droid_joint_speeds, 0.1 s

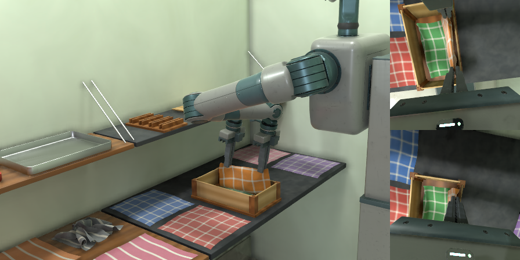R joints 71 24 -97 101 -122 78 -98, 589 -65 122, 19 0 -98, 0 -100 0, 2. L joints 72 6 -106 116 57 -86 115, 417 -65 133, 17 0 -99, 0 -100 0, 7. Torso joints 814. Base. Camera -551 1476 816, 63 -73 -27, -77 -64 -4

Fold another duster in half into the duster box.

[-0.03, -0.14, -0.05, -0.17, 0.00, 0.06, -0.01, 0.97, -0.02, 0.13, -0.11, 0.13, -0.18, 0.13, -0.02, 0.96, -0.001, 0.000, 0.000, 0.00]
